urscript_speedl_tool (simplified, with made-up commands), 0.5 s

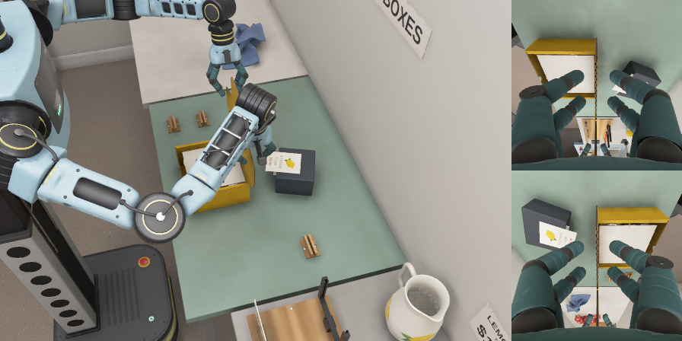R -14 858 757, -6 97 25, -97 1 -25, 28, tips 18 -22 131, 19 22 131, -19 22 131, -19 -22 131. L -79 858 1000, 7 97 -25, 97 -1 26, 28, tips 19 22 131, 19 -22 131, -19 -22 131, -19 22 131. Base. Camera 1107, 0 78 63, 100 0 0

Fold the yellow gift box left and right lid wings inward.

right: speedl(in_tool([0.007, -0.001, 0.028, 0.00, 0.00, 0.00]), a=5)
right: rq_move(214)
right: set_thumb([0.000, 0.010, 0.000])
right: set_index([0.000, -0.010, 0.000])
right: set_middle([0.000, -0.010, 0.000])
right: set_ring([0.000, 0.010, 0.000])
left: speedl(in_tool([0.007, 0.000, 0.027, 0.01, 0.00, 0.00]), a=5)
left: rq_move(216)
left: set_thumb([0.000, -0.012, 0.000])
left: set_index([0.000, 0.011, 0.000])
left: set_middle([0.000, 0.010, 0.000])
left: set_ring([0.000, -0.009, 0.000])
set_base([0.000, 0.000, 0.000])
